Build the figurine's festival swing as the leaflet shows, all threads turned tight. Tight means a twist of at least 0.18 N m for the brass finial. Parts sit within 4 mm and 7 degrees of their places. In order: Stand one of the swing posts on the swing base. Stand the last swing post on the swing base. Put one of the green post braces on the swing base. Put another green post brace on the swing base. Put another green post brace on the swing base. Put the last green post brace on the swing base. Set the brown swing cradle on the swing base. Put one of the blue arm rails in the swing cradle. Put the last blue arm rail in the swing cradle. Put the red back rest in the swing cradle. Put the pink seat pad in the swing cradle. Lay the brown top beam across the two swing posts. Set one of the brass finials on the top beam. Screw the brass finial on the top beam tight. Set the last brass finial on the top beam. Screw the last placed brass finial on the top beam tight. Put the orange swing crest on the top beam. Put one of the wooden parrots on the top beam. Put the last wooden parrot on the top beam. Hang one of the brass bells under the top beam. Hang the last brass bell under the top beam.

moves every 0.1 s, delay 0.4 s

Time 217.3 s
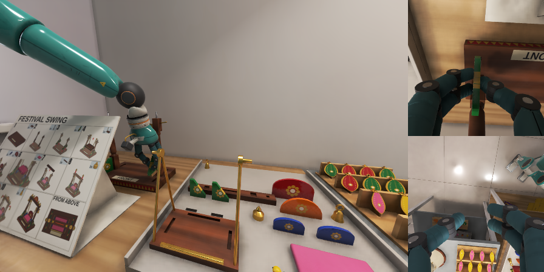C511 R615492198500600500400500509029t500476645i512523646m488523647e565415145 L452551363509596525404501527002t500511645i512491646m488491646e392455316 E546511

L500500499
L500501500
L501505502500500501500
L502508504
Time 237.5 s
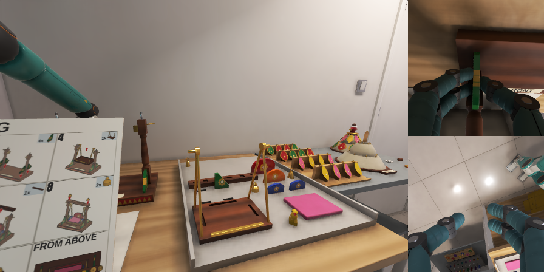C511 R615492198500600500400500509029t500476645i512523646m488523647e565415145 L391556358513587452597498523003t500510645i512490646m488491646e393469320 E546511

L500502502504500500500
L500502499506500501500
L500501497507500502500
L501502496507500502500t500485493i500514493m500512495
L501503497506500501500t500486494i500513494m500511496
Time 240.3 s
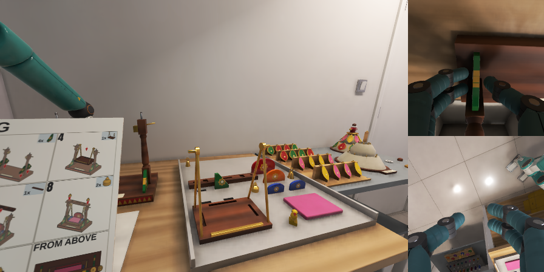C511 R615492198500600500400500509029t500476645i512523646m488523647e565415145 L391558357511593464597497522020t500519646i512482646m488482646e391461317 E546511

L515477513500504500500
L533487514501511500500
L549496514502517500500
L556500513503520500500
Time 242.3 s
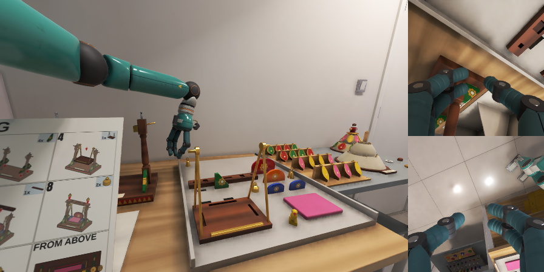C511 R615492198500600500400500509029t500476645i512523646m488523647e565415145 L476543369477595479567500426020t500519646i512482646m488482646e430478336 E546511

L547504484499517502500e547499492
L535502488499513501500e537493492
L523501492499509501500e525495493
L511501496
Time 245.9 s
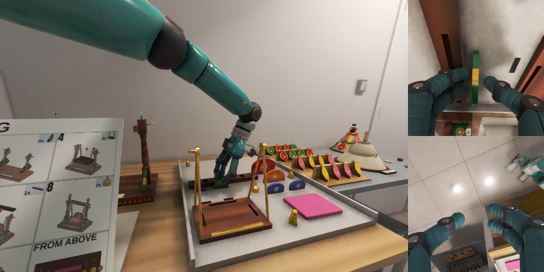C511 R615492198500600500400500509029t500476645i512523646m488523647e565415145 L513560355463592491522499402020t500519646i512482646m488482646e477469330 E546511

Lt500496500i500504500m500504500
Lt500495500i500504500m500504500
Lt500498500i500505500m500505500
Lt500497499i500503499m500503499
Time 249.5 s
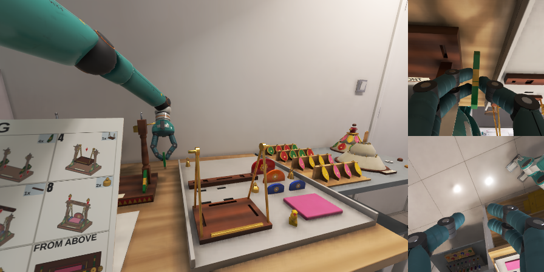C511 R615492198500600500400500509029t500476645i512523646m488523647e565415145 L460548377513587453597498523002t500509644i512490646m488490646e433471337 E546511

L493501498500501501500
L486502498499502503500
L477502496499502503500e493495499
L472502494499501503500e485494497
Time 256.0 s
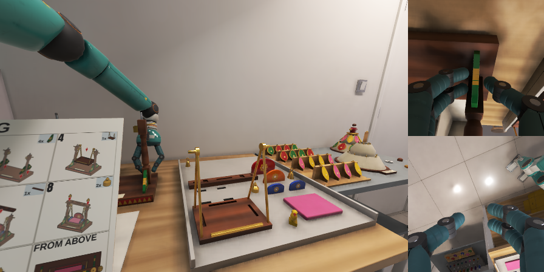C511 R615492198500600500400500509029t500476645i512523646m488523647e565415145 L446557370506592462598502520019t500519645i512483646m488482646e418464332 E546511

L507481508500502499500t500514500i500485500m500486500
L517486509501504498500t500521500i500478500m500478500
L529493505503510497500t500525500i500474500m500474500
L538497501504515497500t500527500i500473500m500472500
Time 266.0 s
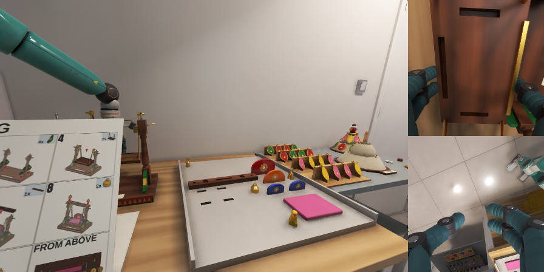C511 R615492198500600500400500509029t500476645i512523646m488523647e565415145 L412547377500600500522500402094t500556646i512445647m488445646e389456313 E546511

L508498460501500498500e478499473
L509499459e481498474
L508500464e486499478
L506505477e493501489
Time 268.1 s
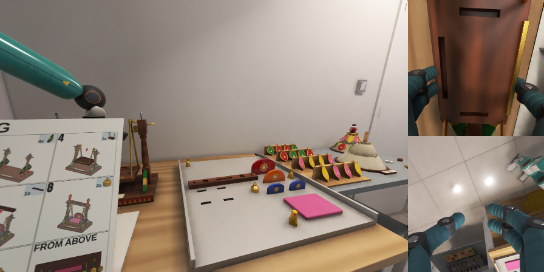C511 R615492198500600500400500509029t500476645i512523646m488523647e565415145 L417553354502600500521500402094t500556646i512445647m488445646e379456300 E546511

L500505500
L500505500
L500504500
L500504500
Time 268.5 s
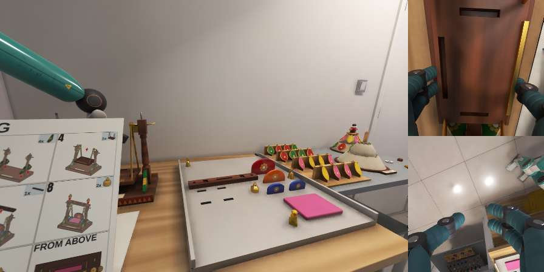C511 R615492198500600500400500509029t500476645i512523646m488523647e565415145 L417556354502600500521500402094t500556646i512445647m488445646e380456302 E546511

L500504500
L500505500
L500504500
L500499500
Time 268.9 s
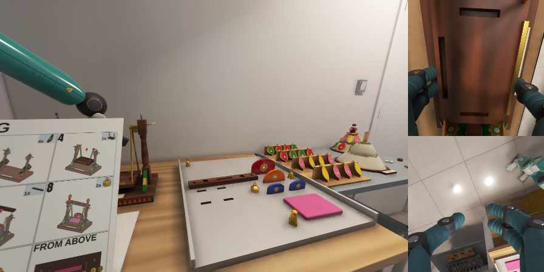C511 R615492198500600500400500509029t500476645i512523646m488523647e565415145 L417558354502600500521500402094t500556646i512445647m488445646e381456303 E546511

hold
hold
hold
hold
hold
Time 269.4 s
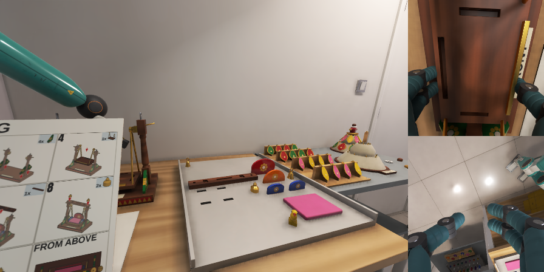C511 R615492198500600500400500509029t500476645i512523646m488523647e565415145 L417559354502600501521500402094t500556646i512445647m488445646e381456304 E546511

L500500500t500474499i500522500m500522500
Lt500488501i500510501m500510501
Lt500501500i500499500m500499500
Lt500502500i500498500m500498500
Lt500502500i500497500m500497500
Lt500503500i500496500m500496500
Lt500505500i500495500m500496500
Lt500503500i500498500
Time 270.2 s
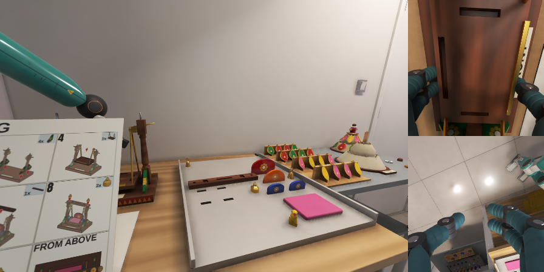C511 R615492198500600500400500509029t500476645i512523646m488523647e565415145 L417559354502600500521500402096t500557646i512444647m488444647e381456304 E546511

Lm500499500
hold
hold
hold
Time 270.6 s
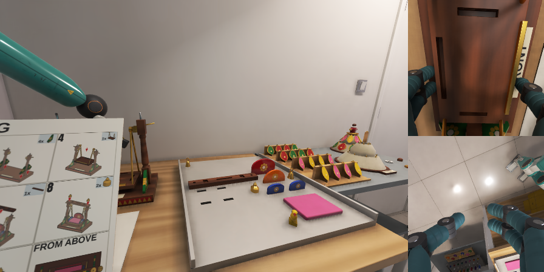C511 R615492198500600500400500509029t500476645i512523646m488523647e565415145 L417559354502600500521500402106t500562646i512439647m488440647e381456304 E546511

Le502496501
L500493499
L500484499
L498475500
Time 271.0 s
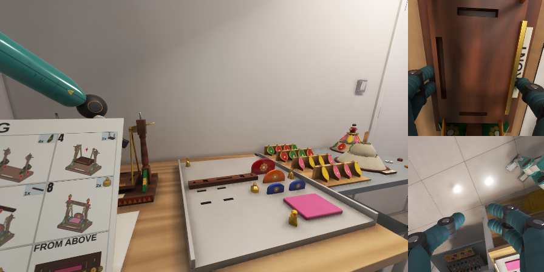C511 R615492198500600500400500509029t500476645i512523646m488523647e565415145 L417559354502600500521500402106t500562646i512439647m488439647e381456304 E546511

L497470499
L499472487
L504477472
L504471474e485499472
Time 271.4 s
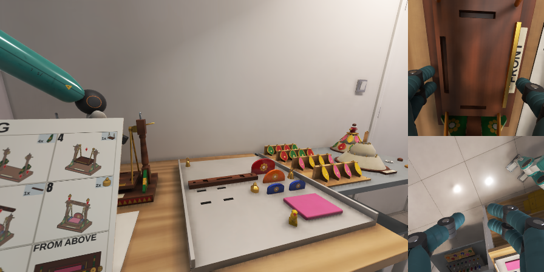C511 R615492198500600500400500509029t500476645i512523646m488523647e565415145 L417555354502600500521500402106t500562646i512439647m488439647e381455303 E546511

L502457487e488501477
L502447498e492501483
L502446501e496500490
L509449505e501499501
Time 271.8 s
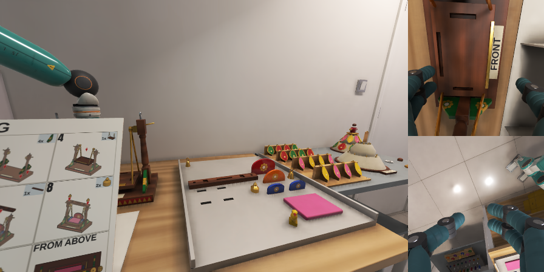C511 R615492198500600500400500509029t500476645i512523646m488523647e565415145 L417543346502600501521500402106t500562646i512439647m488439647e375453293 E546511

L519453509e507498515
L533467515
L544482520
L550494522
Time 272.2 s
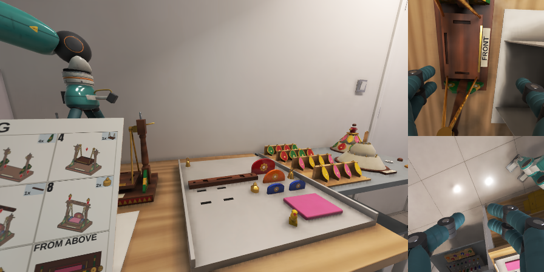C511 R615492198500600500400500509029t500476645i512523646m488523647e565415145 L418521345502600501521500402106t500562646i512439647m488439647e371453285 E546511

L551498522
L551500522
L551501521
L551506515
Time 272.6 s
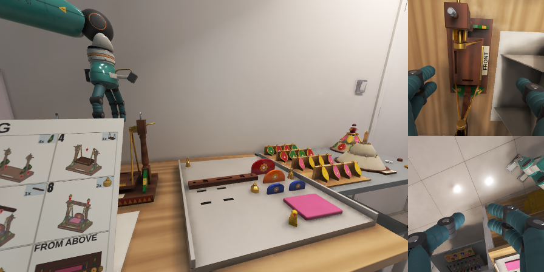C511 R615492198500600500400500509029t500476645i512523646m488523647e565415145 L433509351502600500521500402106t500562646i512439647m488439647e377452296 E546511

L550514505
L545522492
L537529479
L530533470
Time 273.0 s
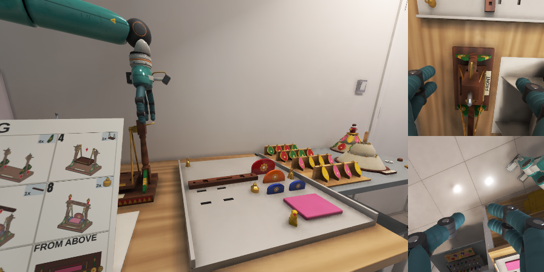C511 R615492198500600500400500509029t500476645i512523646m488523647e565415145 L455509360502600500521500402106t500562646i512439647m488439647e392452314 E546511

L527534467e513504509
L526534466e516503510
L525535466
L525536465
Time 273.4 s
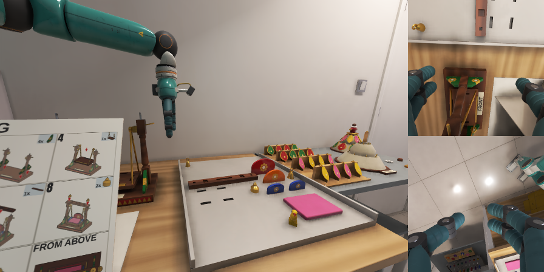C511 R615492198500600500400500509029t500476645i512523646m488523647e565415145 L473520355502600500521500402106t500562646i512439647m488439647e403454323 E546511

L525534466
L524533468
L523531470
L519524475
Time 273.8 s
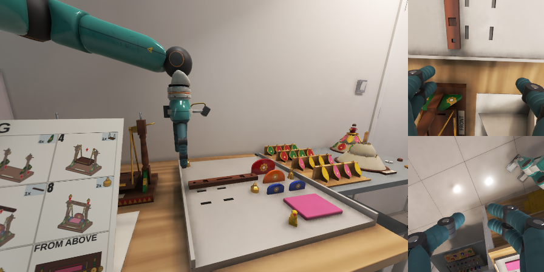C511 R615492198500600500400500509029t500476645i512523646m488523647e565415145 L484535341502600500521500402106t500562646i512439647m488439647e410456328 E546511

L513517483e519506506
L506509491
L502503497
hold
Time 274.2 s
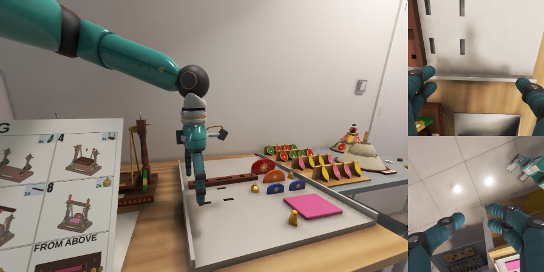C511 R615492198500600500400500509029t500476645i512523646m488523647e565415145 L494548327502600500521500402106t500562646i512439647m488439647e422462333 E546511

hold
hold
B503498501
B510493505
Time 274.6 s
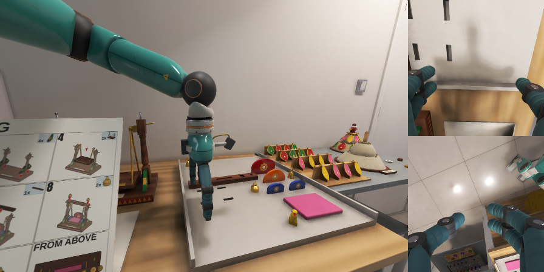C511 R615492198500600500400500509029t500476645i512523646m488523647e565415145 L497551324502600500521500402106t500562646i512439647m488439647e427463335 E546511

B519486509
B528480513
B536475516
B542470519
B546467521
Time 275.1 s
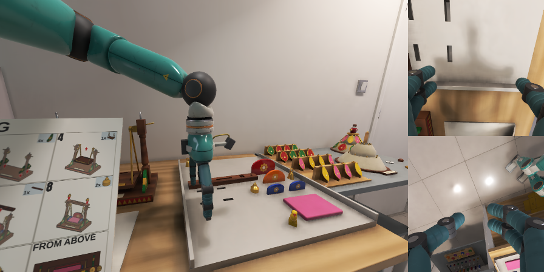C511 R614491198501600500400501509029t500476645i512523646m488523647e566415145 L497551324503600500521500402106t500562646i512439647m488439647e428464335 E546511

B548466522
B548466522
B547467521
B544470520
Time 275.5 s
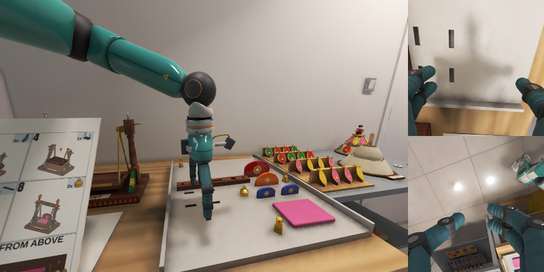C511 R615492198500600500400500509029t500476645i512523646m488523647e565415145 L497551324502600500521500402106t500562646i512439647m488439647e428463335 E546511

B539473518
B532477515
B524482511
B516489507
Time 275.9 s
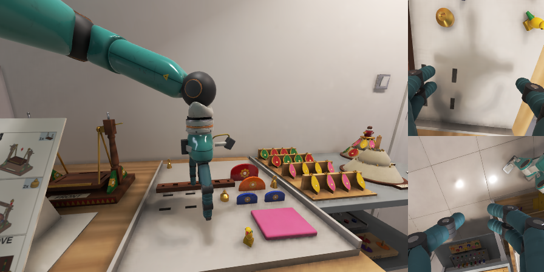C511 R615492198500600500400500509029t500476645i512523646m488523647e565415145 L497551324502600500521500402106t500562646i512439647m488439647e427463335 E546511

hold
hold
hold
hold
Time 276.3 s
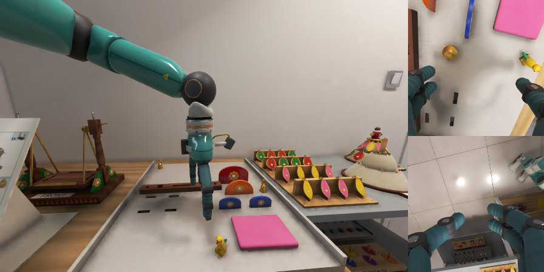C511 R615492198500600500400500508029t500476645i512523646m488523647e565415145 L497551324502600500521500402106t500562646i512439647m488439647e427463335 E546511

hold
hold
hold
hold
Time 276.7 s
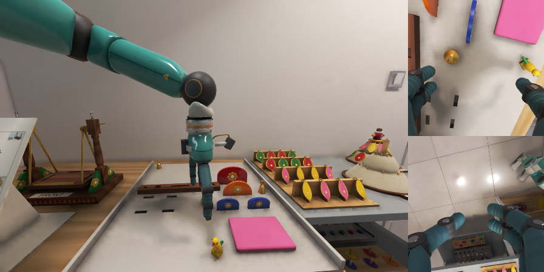C511 R615492198500600500400500509029t500476645i512523646m488523647e566415145 L497551324502600500521500402106t500562646i512439647m488439647e428463335 E546511

hold
hold
L504500501502510501500t500496500i500503500m500504500
L507500501504522502500t500487500i500512500m500512500
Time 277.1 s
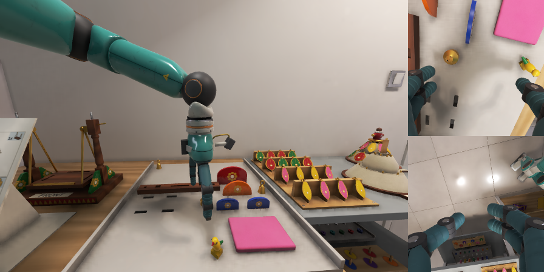C511 R615492198500600500400500509029t500476645i512523646m488523647e565415145 L497551324502600500521500402106t500562646i512439647m488439647e427463335 E546511

L511500501505532503500i500512500m500512500
L513500501506538504500i500512500m500512500
L513500501506541505500t500496500i500511500m500511500
L513500501506541506500t500497500i500505500m500505500e522498502
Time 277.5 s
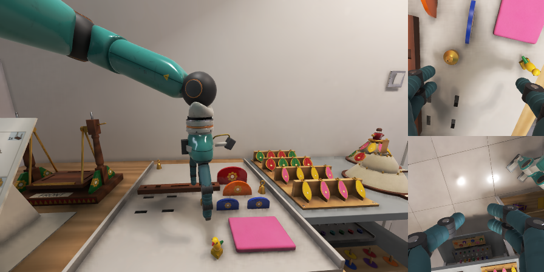C511 R615492198500600500400500509029t500476645i512523646m488523647e565415145 L497551324502600501516501401105t500562646i512440647m488440647e428464335 E546511

L513500502506541507500t500495500i500505500m500505500e522497501
L514500502506541507500t500499500i500501500m500501500e521498500
L514500501506541508500t500496500i500507500m500507500e520499500
L513501501505541509500t500499500i500501500m500501500e522499499
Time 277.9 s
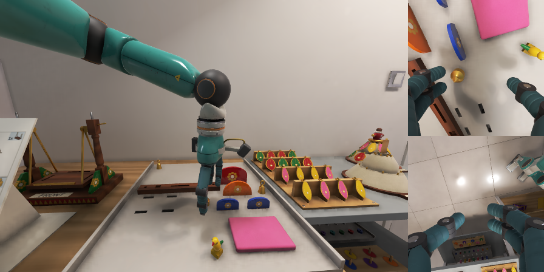C511 R615492198500600500400500509029t500476645i512523646m488523647e565415145 L502551325499600510463509407078t500550646i512454647m488454647e436465336 E546511

L513501502505541509500t500496500
L513500502506539509500i500501500m500501500
L510501501505532508500t500489499i500508499m500508499
L508500501503523506500t500498500i500499500m500499500
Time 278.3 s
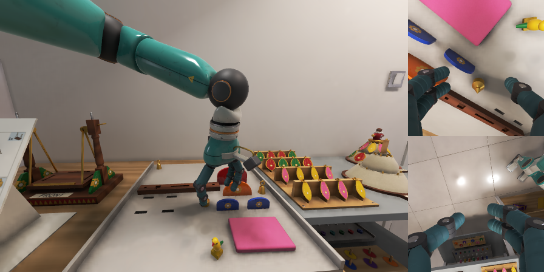C511 R615492198500600500400500508029t500476645i512523646m488523647e565415145 L508551326497598520416509446071t500547646i512459647m488459647e445464336 E546511

L504500500502512503500
L501500500501504501500
Li500498500
hold
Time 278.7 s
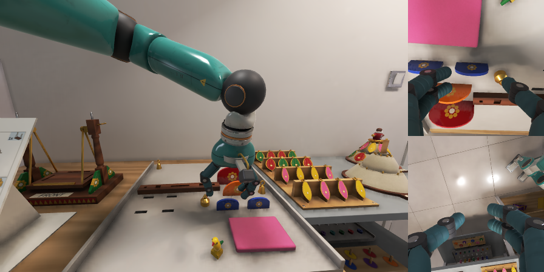C511 R615492198500600500400500509029t500476645i512523646m488523647e565415145 L513552326498596529400498498063t500541646i512462647m488462646e452463336 E546511

L500502500
L500510502
L500519504
L499524504
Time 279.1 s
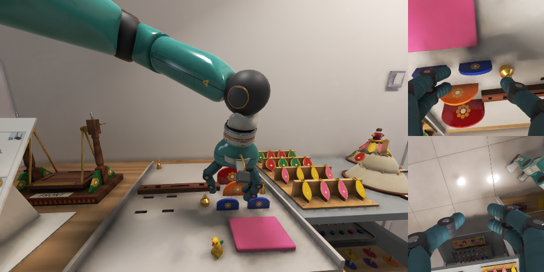C511 R615492198500600500400500509029t500476645i512523646m488523647e565415145 L514552327498595531401495510065t500541646i512459647m488459647e454463336 E546511

L500524504501500500500
L500519502
L500513501
L500506501
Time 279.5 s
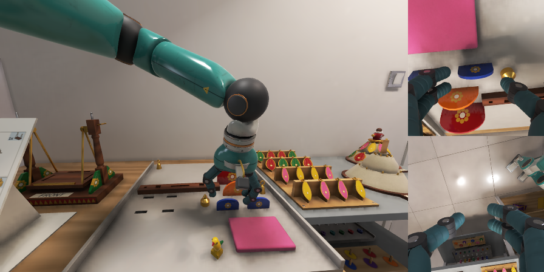C511 R615492198500600500400500509029t500476645i512523646m488523647e565415145 L514556327498595531401495509065t500541646i512459647m488459647e454466336 E546511

hold
Lt500492500i500505501m500508500
Lt500490500m500510500
Lt500495500m500505500
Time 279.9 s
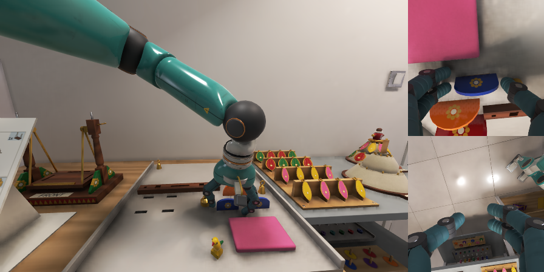C511 R615492198500600500400500509029t500476645i512523646m488523647e565415145 L515563329499595532401495509065t500541646i512460646m488459647e456470336 E546511

Lt500501499
hold
Lt500499500i500500501
Lt500493499i500504500m500504499
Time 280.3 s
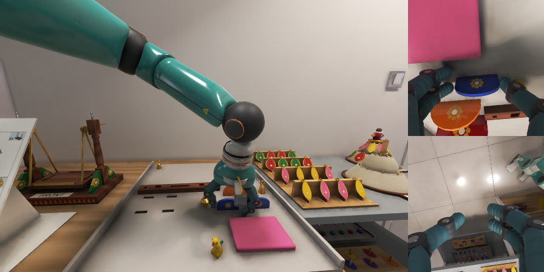C511 R615492198500600500400500509029t500476645i512523646m488523647e565415145 L515563329499595531401496509058t500538646i512461646m488464647e456471336 E546511

Lt500488499i500507500m500508499
Lt500485497i500511499m500511498
hold
Lt500485497i500510499m500512498
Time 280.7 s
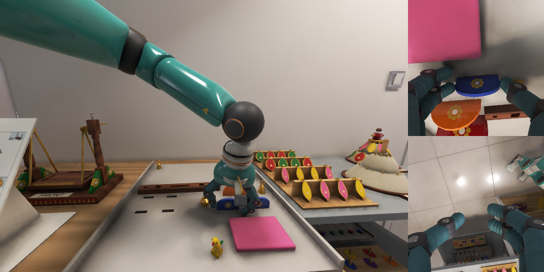C511 R615492198500600500400500509029t500476645i512523646m488523647e565415145 L515563329500595531400497509059t500540645i512462646m488465647e455471337 E546511

Li500504501m500514498
L499503500i500501501
hold
hold
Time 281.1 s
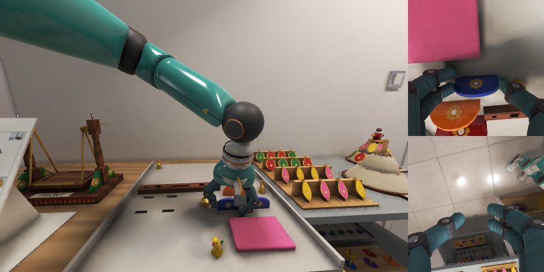C511 R615492198500600500400500509029t500476645i512523646m488523647e565415145 L515564329499595531400496509053t500536645i512467645m488465646e455471336 E546511

L499496500
L497488500
L490480502500496501500t500489498i500503499
L480476503500492501500e481481500
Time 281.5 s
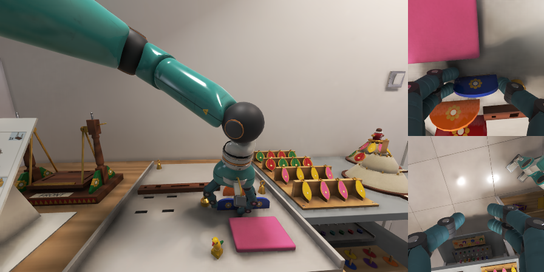C511 R615492198500600500400500509029t500476645i512523646m488523647e565415145 L514564329499595532400496509051t500536645i512470645m488465646e456471336 E546511

L469471504499489500500e470478499
L462467505499487500500e460477497
L458465506499485501500
L457464507499485501500
